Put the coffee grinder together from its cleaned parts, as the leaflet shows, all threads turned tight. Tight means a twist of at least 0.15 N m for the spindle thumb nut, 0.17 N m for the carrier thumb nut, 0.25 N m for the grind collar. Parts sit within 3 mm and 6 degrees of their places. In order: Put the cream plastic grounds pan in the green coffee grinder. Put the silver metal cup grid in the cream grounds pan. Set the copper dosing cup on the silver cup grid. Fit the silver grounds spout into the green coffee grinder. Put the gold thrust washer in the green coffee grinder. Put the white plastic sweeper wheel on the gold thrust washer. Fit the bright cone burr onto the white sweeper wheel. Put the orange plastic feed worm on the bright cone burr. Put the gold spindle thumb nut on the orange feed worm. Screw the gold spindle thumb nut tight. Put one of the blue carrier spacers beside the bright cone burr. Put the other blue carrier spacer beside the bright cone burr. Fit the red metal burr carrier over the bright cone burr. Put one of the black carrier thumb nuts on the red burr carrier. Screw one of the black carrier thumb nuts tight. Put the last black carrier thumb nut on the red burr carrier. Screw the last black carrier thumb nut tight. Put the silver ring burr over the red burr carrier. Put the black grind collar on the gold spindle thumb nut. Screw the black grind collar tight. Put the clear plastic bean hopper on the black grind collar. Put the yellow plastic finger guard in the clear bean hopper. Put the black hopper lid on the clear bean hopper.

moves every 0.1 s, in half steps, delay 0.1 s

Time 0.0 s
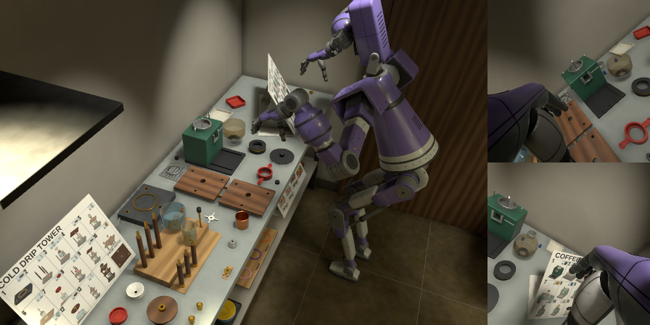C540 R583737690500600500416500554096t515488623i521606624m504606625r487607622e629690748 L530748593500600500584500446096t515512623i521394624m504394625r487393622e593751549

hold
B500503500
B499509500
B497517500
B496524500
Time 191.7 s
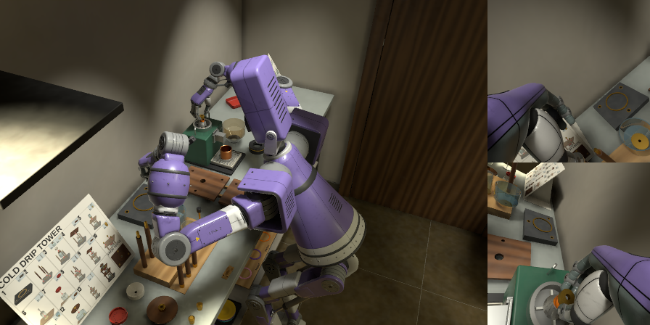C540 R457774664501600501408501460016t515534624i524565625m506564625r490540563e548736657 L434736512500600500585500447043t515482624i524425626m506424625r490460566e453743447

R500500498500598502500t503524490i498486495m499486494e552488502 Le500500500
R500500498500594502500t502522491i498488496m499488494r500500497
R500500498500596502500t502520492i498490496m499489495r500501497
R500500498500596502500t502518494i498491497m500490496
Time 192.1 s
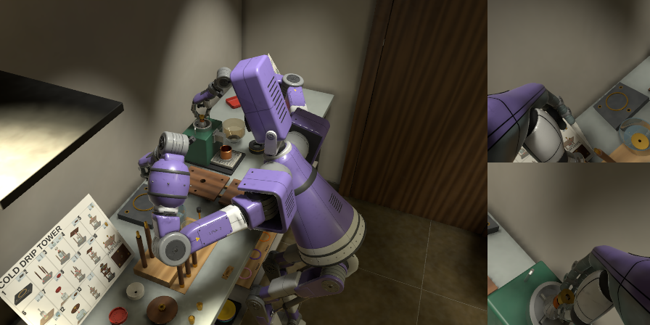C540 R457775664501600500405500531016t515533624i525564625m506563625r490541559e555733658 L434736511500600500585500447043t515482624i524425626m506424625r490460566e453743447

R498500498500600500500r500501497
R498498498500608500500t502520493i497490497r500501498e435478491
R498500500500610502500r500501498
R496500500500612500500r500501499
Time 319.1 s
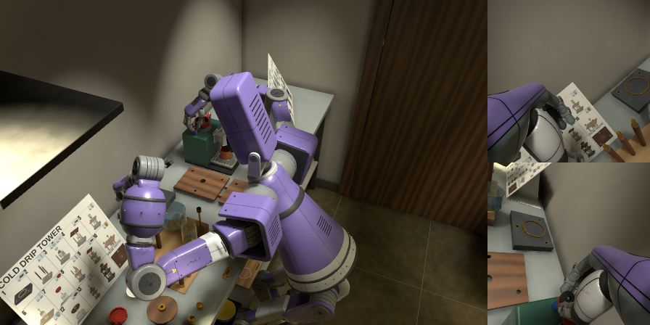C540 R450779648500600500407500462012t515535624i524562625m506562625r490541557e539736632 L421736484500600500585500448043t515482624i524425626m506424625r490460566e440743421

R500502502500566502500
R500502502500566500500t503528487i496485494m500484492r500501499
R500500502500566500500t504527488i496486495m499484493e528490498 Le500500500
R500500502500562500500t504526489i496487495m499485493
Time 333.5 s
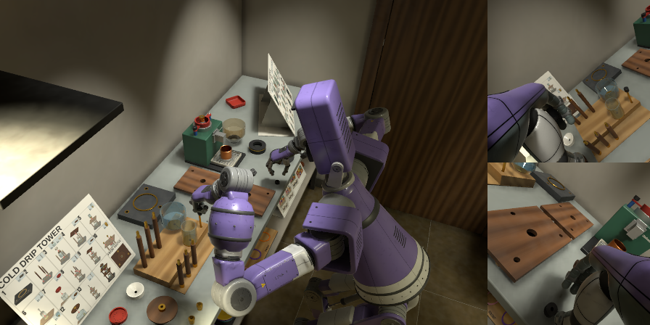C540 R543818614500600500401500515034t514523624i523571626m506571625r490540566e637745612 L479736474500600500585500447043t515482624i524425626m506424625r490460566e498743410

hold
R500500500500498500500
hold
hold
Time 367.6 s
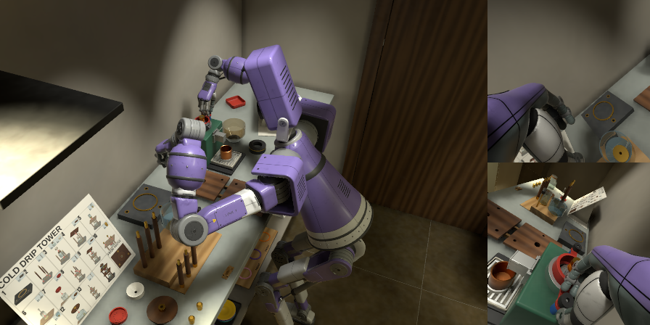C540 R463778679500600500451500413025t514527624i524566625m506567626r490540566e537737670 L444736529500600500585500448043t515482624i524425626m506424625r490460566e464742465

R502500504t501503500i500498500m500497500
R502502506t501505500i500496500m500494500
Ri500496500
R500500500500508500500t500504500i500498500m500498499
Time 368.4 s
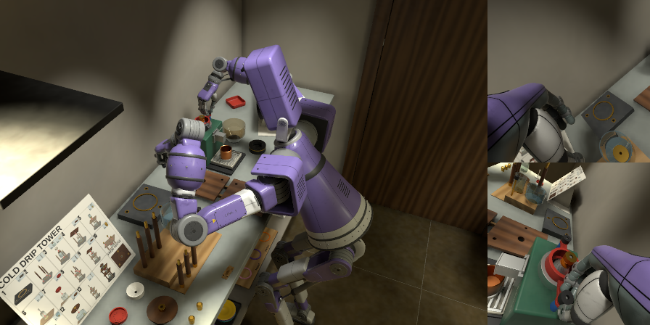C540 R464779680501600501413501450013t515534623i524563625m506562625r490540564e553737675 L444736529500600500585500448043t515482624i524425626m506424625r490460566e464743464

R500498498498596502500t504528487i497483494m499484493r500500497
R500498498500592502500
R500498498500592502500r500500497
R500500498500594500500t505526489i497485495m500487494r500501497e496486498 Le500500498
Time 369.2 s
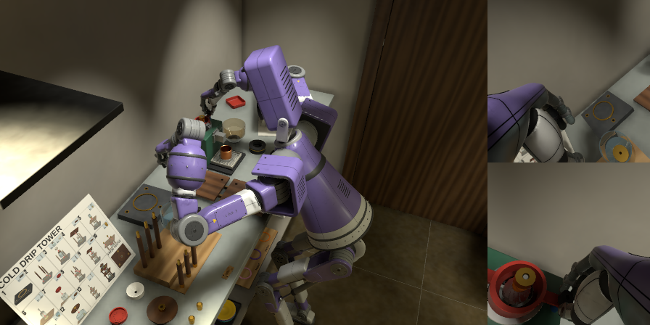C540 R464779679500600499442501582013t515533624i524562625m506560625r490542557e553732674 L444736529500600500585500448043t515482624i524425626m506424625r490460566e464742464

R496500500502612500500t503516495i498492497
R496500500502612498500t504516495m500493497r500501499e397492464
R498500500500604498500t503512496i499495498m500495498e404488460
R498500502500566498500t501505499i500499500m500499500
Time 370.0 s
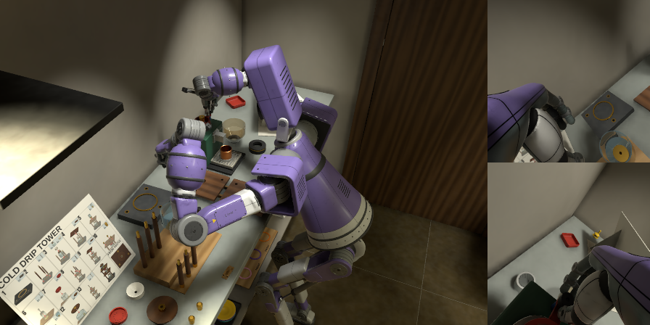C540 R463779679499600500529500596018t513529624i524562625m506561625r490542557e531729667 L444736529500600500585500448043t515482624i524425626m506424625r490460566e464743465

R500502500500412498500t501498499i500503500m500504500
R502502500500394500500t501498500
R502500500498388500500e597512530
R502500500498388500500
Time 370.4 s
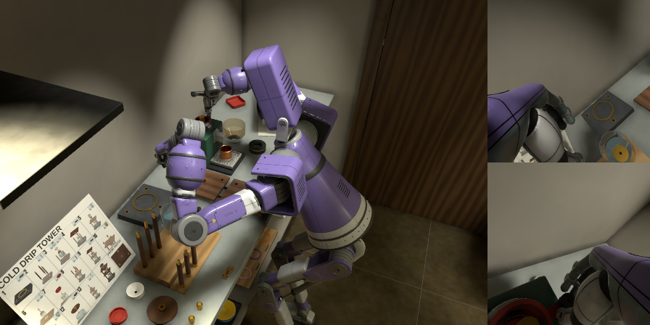C540 R463779679500600500466500594023t515527624i524566625m506565625r490542557e548730673 L444736529500600501585500448043t515482624i524425626m506424625r490460566e464743465

R500500500500388500500m500501500r500499504
R502500500500398500500r500499505e559512507
R502500502498406502500m501501500r500498506
R500500502498406502500r500499505
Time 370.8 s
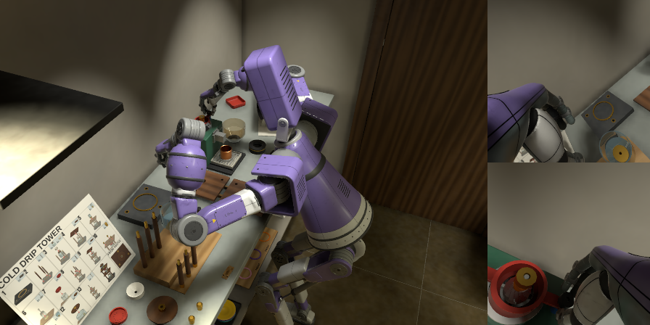C540 R463779679501600501409501542024t515526624i524566625m506566625r490541561e561733675 L444736529500600501585500448043t515482624i524425626m506424625r490460566e464743465

R500500502498408500500r500500504
R498500500498410500500
R498500500498408500500
R500500500500404500500r500500501
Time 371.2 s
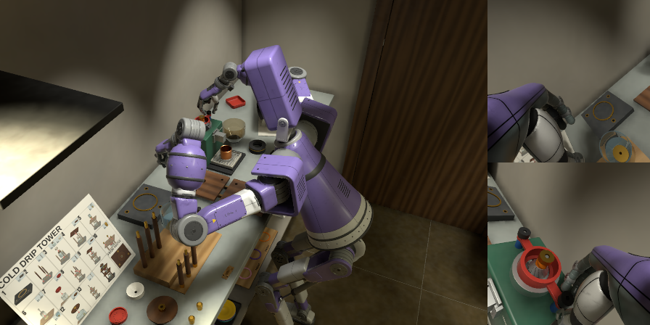C540 R463779679501600500406501465025t515526624i524566625m507566625r490540565e556736675 L444736529500600500585500448043t515482624i524425626m506424625r490460566e464743465

R500500500500400500500
R498500500500396500500m500499500
R500500500498428500500t500504500i500497500m500496500
R502500500500468500500
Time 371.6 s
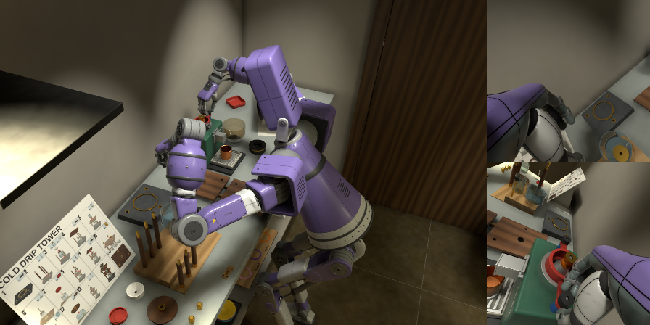C540 R463778679499600500445500416024t515527624i524566625m507566625r490540566e538737670 L444736529500600500585500448043t515482624i524425626m506424625r490460566e464743465

Rm500496500
R502500502502504498500t500503500i500497500m500496500
R500502502500540498500t500503500i500501500m499500500
R500502502500584500500t500503500e597498530
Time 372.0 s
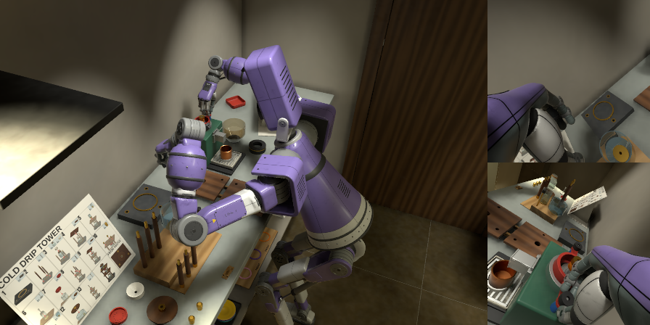C540 R463779679500600500447500415017t515530624i524563625m507563626r490540566e541738671 L444736529500600500585500448043t515482624i524425626m506424625r490460566e464743465

R504500500500600500500t501509498i499496499m500496498r500500499
R504500498500600502500t502519493i498488497m500489496r500500497
R500500498500598502500t504530486i497483494m500483492
R500500498498594502500r500500497
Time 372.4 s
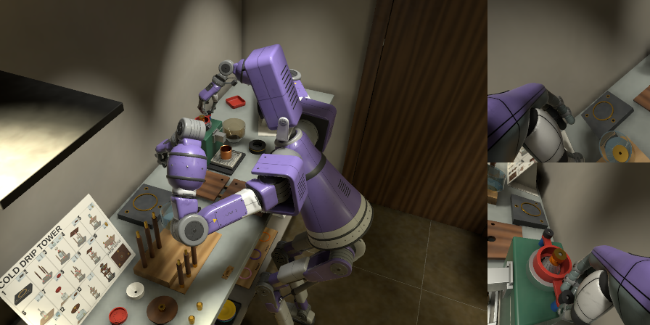C540 R464779679501600501404501471013t515534624i524563625m506562625r490540564e559736675 L444736529500600500585500448043t515482624i524425626m506424625r490460566e464743464

R500500498500594502500t504530487i497484495m499484493r500500497e524488502
R500500498500594502500t504529487
R498500498500596502500t504527488i498485495m499486494r500500497
R498500498500602500500t504524489i498486495m500488494r500501497e455482494 Le500498500
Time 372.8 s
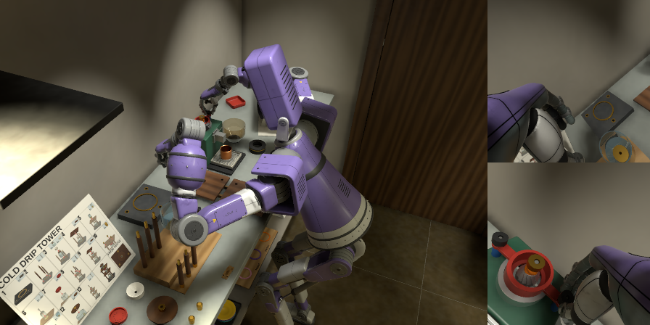C540 R464779679500600500413500549012t514534624i524562625m506560625r490540560e560734675 L444736529500600500585500448043t515482624i524425626m506424625r490460566e464742464

R498500498500606500500t503521492i498489496m500490496
R496500498502612500500t503518494i498491497m499492497r500501497
R496500500502612498500t503517495i498492498r500501498e404486474
R496500500500610498500t503516495i499493498m500493497
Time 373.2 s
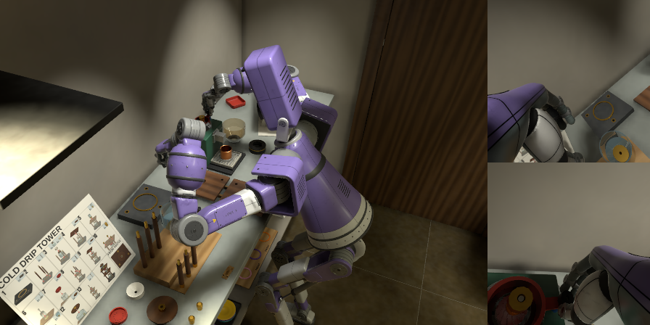C540 R464779679499600500466500594013t514533624i524562625m506560625r490541557e544731672 L444736529500600500585500448043t515482624i524425626m506424625r490460566e464742464

R498500500500610498500t503514496i499495499m500495498r500501499e400488458
R498500502500576498500t501506498i500498499m500498499
R498500504502528498500t501500500i500501500m499500500r500499501
Rt501499500i500502500m500501500r500499501
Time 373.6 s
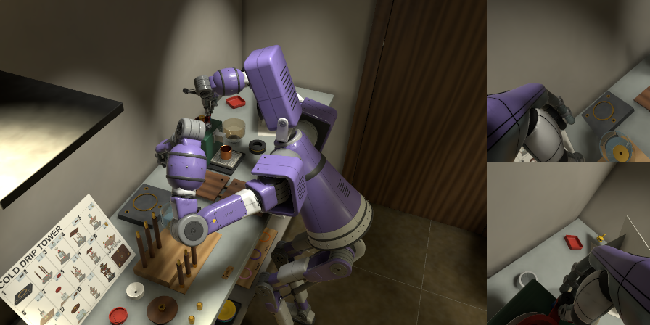C540 R463779679500600500529500596015t513531624i524561625m506561625r490543556e530730666 L444736529500600500585500448043t515482624i524425626m506424625r490460566e464742464

R500500502500496500500t501499500i500503500m500502500
R500502502500462500500t501499500i500503500m500503500e529494514
R500502502500418500500t501498500i500504500m500504500
R502502500498396498500t501498499i500501500
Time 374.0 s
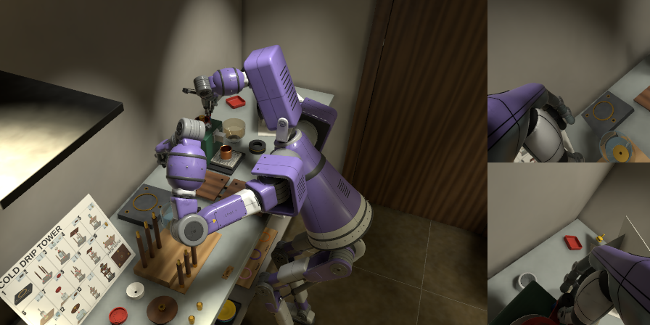C540 R463779679499600500500500600021t514528624i524565625m505564625r490541557e538729670 L444736529500600500585500448043t515482624i524425626m506424625r490460566e464742464

R502502500498390498500e595510530
R500502500500386500500
R500500498500388500500i500501500m500501500r500499504
R502500498498392500500t500500501m501501500r500499505e567512508
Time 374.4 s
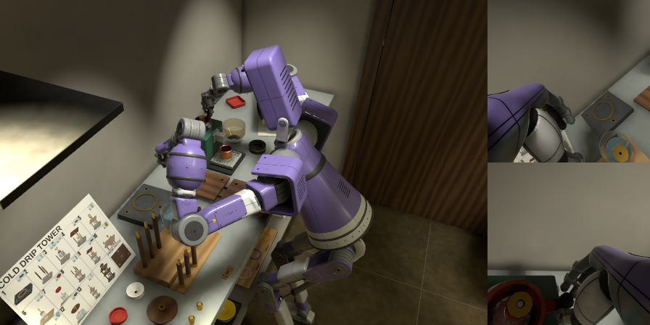C540 R463779679501600500434500575024t514527623i524565625m505565625r490541557e556732675 L444736529500600501585500448043t515482624i524425626m506424625r490460566e464742464

R502498502498400502500r500499506
R500498502498406502500t501500501r500500505
R498498502498408502500
R498500500498410502500r500500502
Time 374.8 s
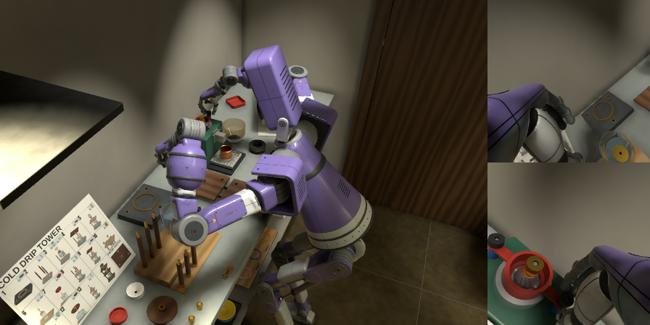C540 R463779679501600500401501511025t515527624i524566625m506566625r490540564e561734675 L444736529500600500585500448043t515482624i524425626m506424625r490460566e464742464

R500500500500408500500r500500501
R500500500500406500500r500500501
R500500498498400500500
R500500500498394500500
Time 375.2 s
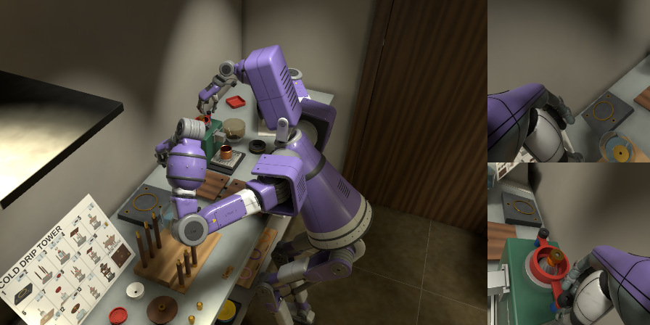C540 R463779679500600500417501444025t515526625i524567625m506566625r490540566e548737674 L444736529500600500585500448043t515482624i524425626m506424625r490460566e464742464

R498500498500420500500
R498500498500462500500
R502500500
hold
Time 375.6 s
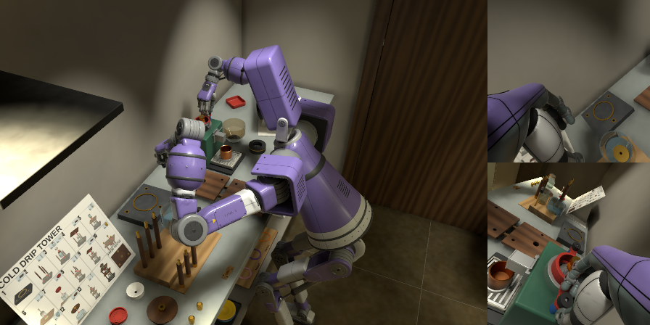C540 R463779679500600499451499413025t515527625i524567625m506566625r490540566e537738670 L444736529500600500585500448043t515482624i524425626m506424625r490460566e464742464

Rt500501500m500499500
R498502502t500506500i500496500m500495500
R500500504
R502500504t500505500i500496500m500495500
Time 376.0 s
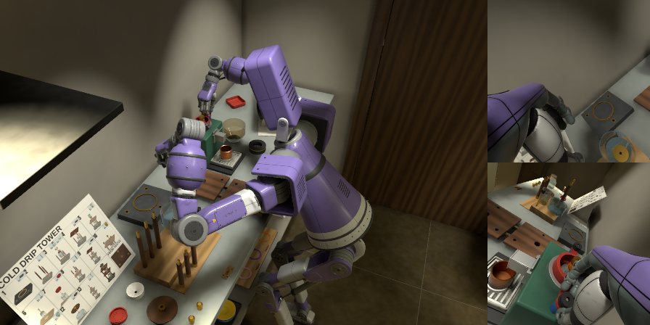C540 R463779679500600500450500413020t515529625i524565625m506564625r490540566e536738670 L444736529500600500585500448043t515482624i524425626m506424625r490460566e464742464

Rt500501500i499500500m500499500
R502502502502530500500t501510497i499496499m500494498r500500499
R502502502502574500500t502518493i498492497m499491495r500500497
R504500500500600500500t502521492i498490497m499490495e605492529
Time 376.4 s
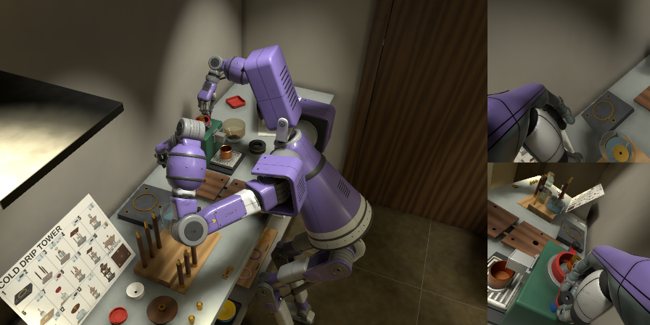C540 R463779680500600501437501422015t515533624i524563625m507562626r490540565e545738673 L444736529500600500585500448043t515482624i524425626m506424625r490460566e464742464

R502500500498606500500t502521492i498489497m499489495r500500497
R500500500498602502500t503526489i498486495m500486493r500500497
R500500498500598502500t503527488i498485495
R500500498500594502500t503526489i498486495r500500497
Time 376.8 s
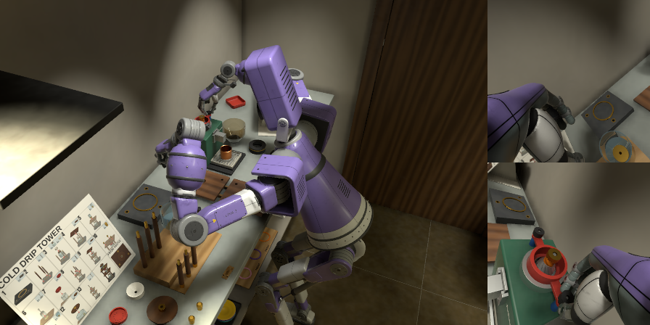C540 R464779679501600500401501488013t515534624i524562625m506561625r490541561e561736676 L444736529500600500585500448043t515482624i524425626m506424625r490460566e464742464

R500500498500594502500t503525489i498488495m499487494r500501497
R500500498500596500500t503523491i497489496m499488495e482488499
R498500498500600500500t503521492i497490497m499489496r500501497
R496500498500608500500m499490496r500501498e433480488
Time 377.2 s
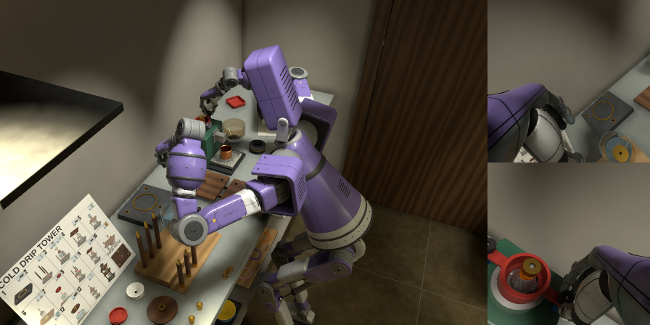C540 R464779679500600499422500563013t514534624i524562625m506561625r490542558e558734675 L444736529500600500585500448043t515482624i524425626m506424625r490460566e464742464

R496500500500612500500t503520493
R498500500502612498500t503519493i499491497m500491496r500501499
R498500502502612498500t503518493i499492497e399490466
R498500500500610498500t503516494i499493498m500493497e400490460
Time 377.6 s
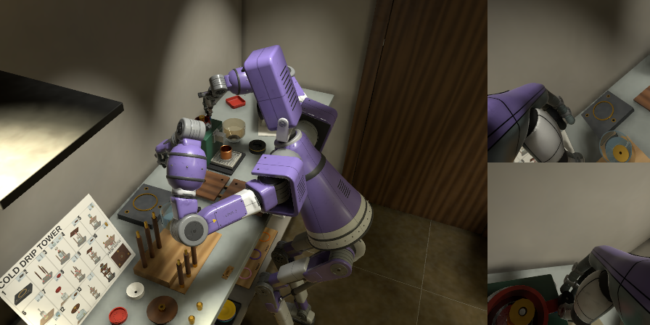C540 R463779679499600500485500599013t514533624i524562625m506561625r490543556e539731670 L444736529500600500585500448043t515482624i524425626m506424625r490460566e464742464

R498500502500578498500t502508498i499498499m499497499
Rt504500500i499501500m499500500e469494485
Rt506499501i500502500m500501500 Le498504502
R500500502500500500500t506498501i500503501m500503500
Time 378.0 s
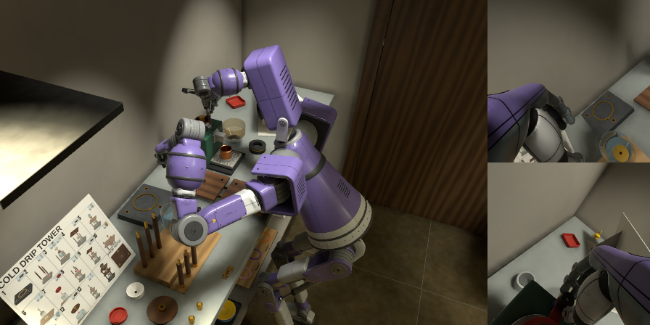C540 R463779679500600500529500596015t509531624i523562625m506561625r490543556e531730667 L444736529500600500585500448043t515482624i524425626m506424625r490460566e464742464

R498502502500482500500t504499500i500503500m500503500
R498502502500456500500t504498500i500504500m500504500
R500502500500442498500t505498500i500502500e550494520
R500502500500440498500t505500500m501500500r500498505
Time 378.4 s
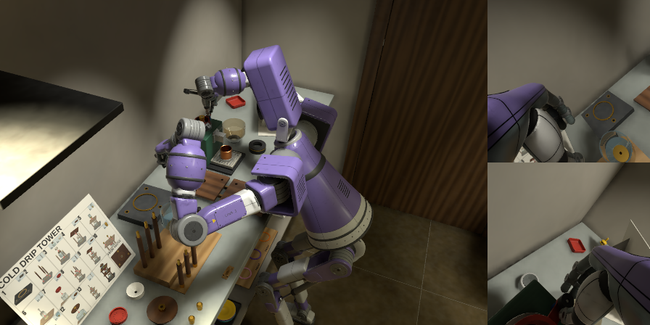C540 R463779679500600500508500600022t512528624i523565625m506564625r490543556e537729669 L444736529500600500585500448043t515482624i524425626m506424625r490460566e464743465

R500502498500458500500t502501500i500497500m500496500r500497510
R502502498498482500500t500500501
R502502498t499500500i500496500m500496500
R500502498500502500500
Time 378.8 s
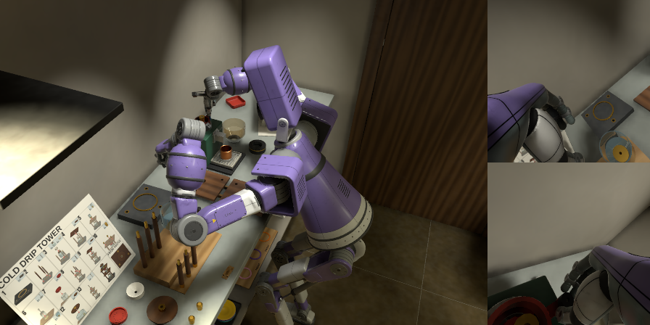C540 R463779679500600500483500599019t516528625i523563625m506562625r490540565e542730671 L444736529500600500585500448043t515482624i524425626m506424625r490460566e464743465

R500500498500520500500i500497501
R500500498500544500500t501510497i500498499m500496498r500501499
R498500500500558500500t502523493i499492497m499491496r500500498
R498500500500562500500t504531488i498488495m499486493r500500497e448490474
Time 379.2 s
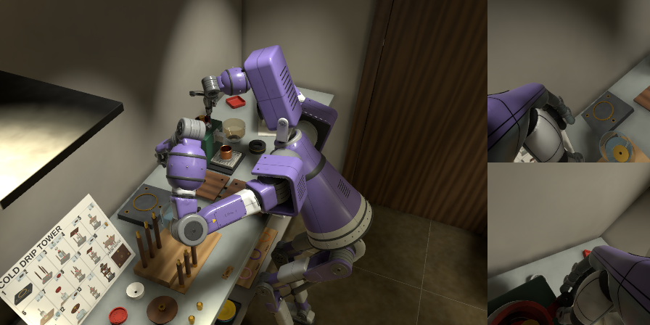C540 R463779679500600500504500600017t513530624i524562625m506561625r490540565e535730669 L444736529500600500585500448043t515482624i524425626m506424625r490460566e464743465

R498500500500544500500t506525491i498490496m499490495r500500498
R498498504502518500500t507510498i499497499m500498499r500500501
Rt507497501i500504500m500505500r500500503
R500498504500500500500t507493502i500506501m501507501
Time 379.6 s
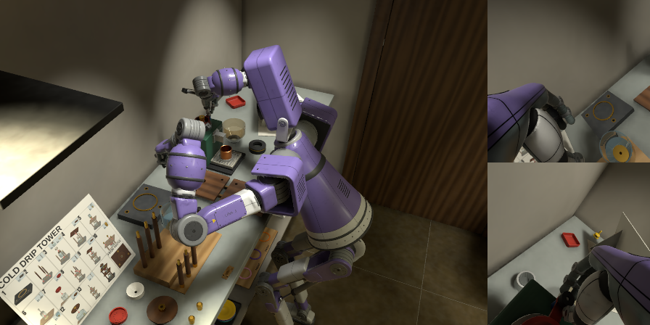C540 R463779679500600500529500596014t508533623i524562625m506561624r490540565e530729666 L444736529500600500585500448043t515482624i524425626m506424625r490460566e464743465

R498498504500468500500t509493502i500506501m501507501
R496500502500426502500t509494501i500503501m501504501e562494527
R498500500500404502500t509496500m500501500
R500500500500398500500t507499500
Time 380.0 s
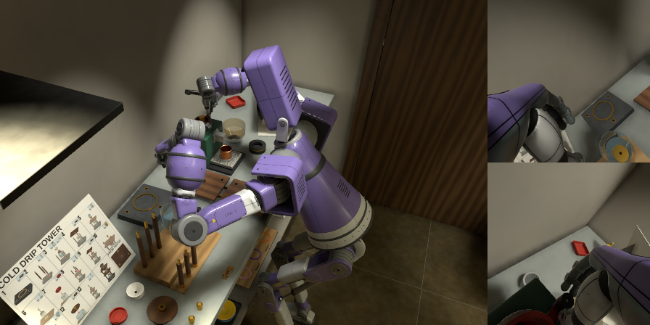C540 R463779679500600500493500600027t515525625i524567626m507567625r490540566e541729671 L444736529500600500585500448043t515482624i524425626m506424625r490460566e464743465

R500500500500396500500t501500500
R502500500498394500500t497502500e586516519
R502500500498396500500
R500500502498402502500
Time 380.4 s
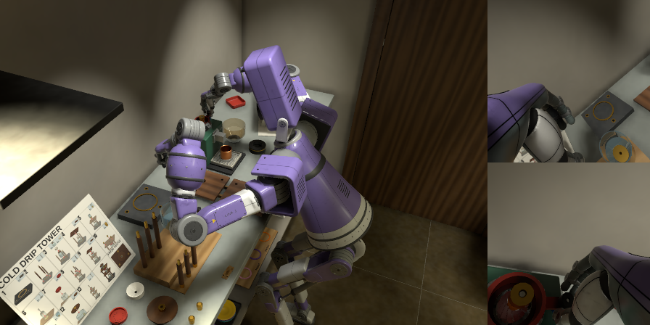C540 R463779679501600500425501566026t517526624i524567626m506567625r490540566e558732675 L444736529500600501585500448043t515482624i524425626m506424625r490460566e464743465

R500500502498404502500t499501500e532510501
R500498502498408502500
R500498502498408502500
R500500502498408500500
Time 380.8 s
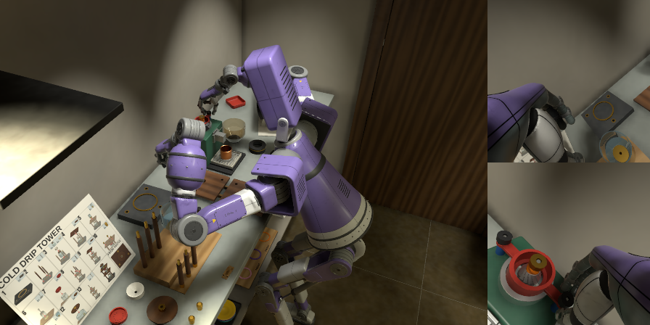C540 R463779679500600500400500492025t515527624i524567626m506567625r490540566e561734675 L444736529500600500585500448043t515482624i524425626m506424625r490460566e464743465

R498500500500410500500
R498502500500404500500
R502502498500398500500i500497499e408504480
R503502494500396498500i501495499
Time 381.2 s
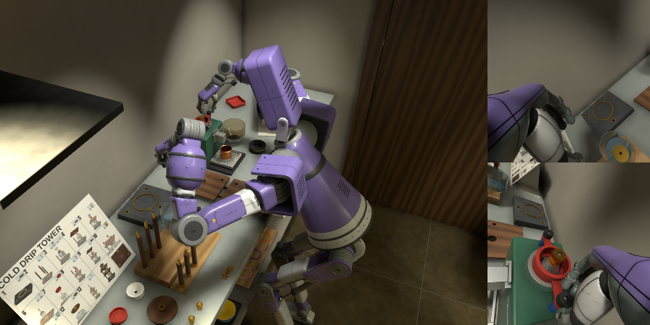C540 R462779680499600501423500436027t515527624i522571626m506567625r490540566e545736673 L444736529500600500585500448043t515482624i524425626m506424625r490460566e464742465

R507502491500402496500i503493498
R515502491500434494500i505492498
R521500490500470494500i506492498
hold
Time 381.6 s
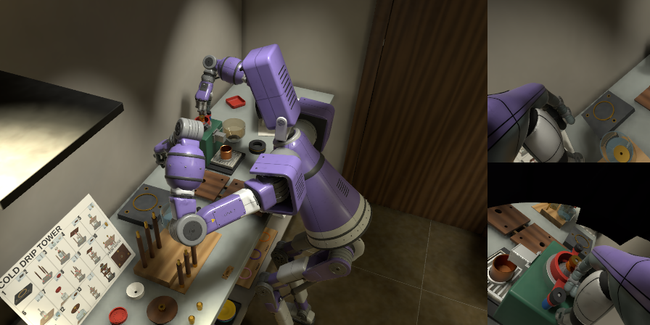C540 R461779679498600499469499405023t515527624i522565624m506565624r490540566e527736665 L443737529500600500585500448043t515482624i524425626m506424625r490460566e464742464

Ri503499500
Ri500502501
Ri499503501
R498502500
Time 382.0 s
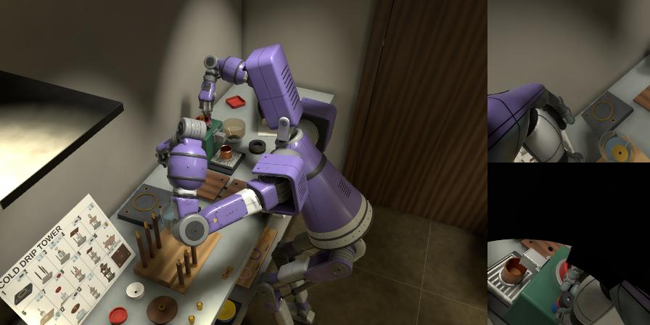C540 R463779679499600500470499405023t515527624i524564625m506566625r490540566e528736666 L444736529500600500585500448043t515482624i524425626m506424625r490460566e464742464

R498502500
R494502500m500502501
hold
Ri500501500
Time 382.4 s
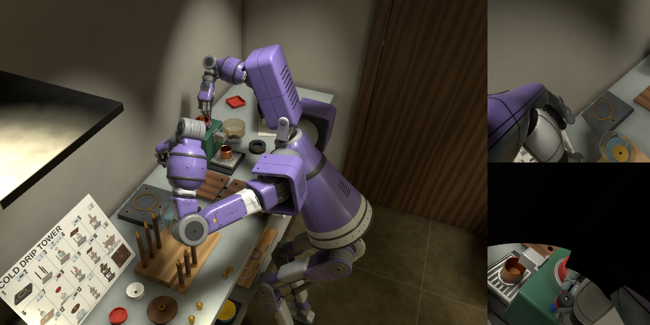C540 R462779679500600500470500404023t515527624i524566625m506565625r490540566e526736665 L444736529500600500585500448043t515482624i524425626m506424625r490460566e464742464

hold
Rm500503502
R500504500t500505500i500496500m500497501
R502504502i500492500m500496500
R502504504502502498500t500505500i500496500m500495500
R502504504t500499500m500494500
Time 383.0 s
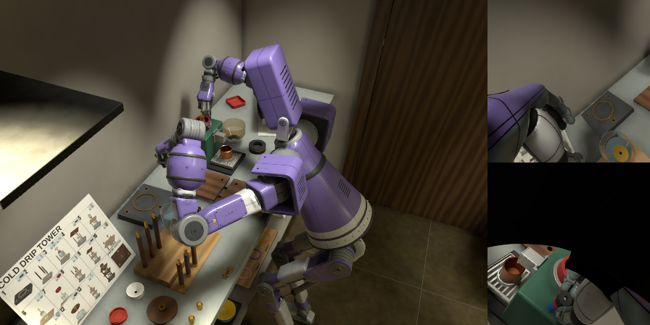C540 R463779679499600500470499404018t515530625i524563625m506563625r490540566e526736665 L444736529500600500585500448043t515482624i524425626m506424625r490460566e464742464

R502504504500502500500t501512496i499495498m500496498r500500499
R502504502500502500500t503524491i498489496m499491495r500500497
R502504502502512500500t504533486i497484494m499488493
R502502502502530500500r500500497
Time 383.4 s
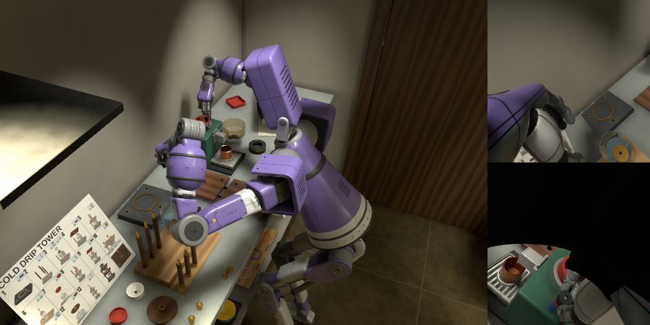C540 R463779679500600500468500405013t514533624i524562625m506558624r490540564e529736666 L444736529500600500585500448043t515482624i524425626m506424625r490460566e464742464

R502502502500542500500i498483494r500500497e561498531
R502502500500548500500i498483494
R502502500500548500500t507530487r500500497
R502502500500548500500r500501497
